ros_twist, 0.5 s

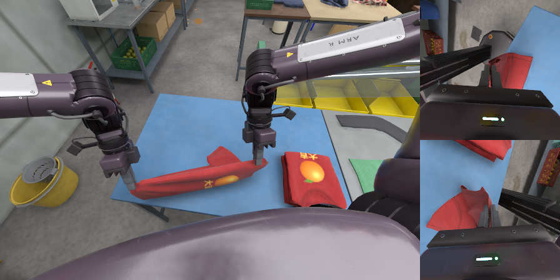R 316 -214 161, -50 1 -87, -87 1 50, 4. L 322 174 161, -50 1 -86, 86 -2 -50, 3. Base. Camera 124 -16 621, 54 -12 -83, -22 -98 0

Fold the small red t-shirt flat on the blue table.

right_twist: {linear: {x: 0.072, y: -0.001, z: -0.004}, angular: {x: 0.00, y: 0.00, z: 0.00}}
right_gripper: {position: 0.001}
left_twist: {linear: {x: 0.072, y: 0.000, z: -0.004}, angular: {x: 0.00, y: 0.00, z: 0.00}}
left_gripper: {position: 0.000}
cmd_vel: {linear: {x: 0.000, y: 0.000}, angular: {z: 0.000}}
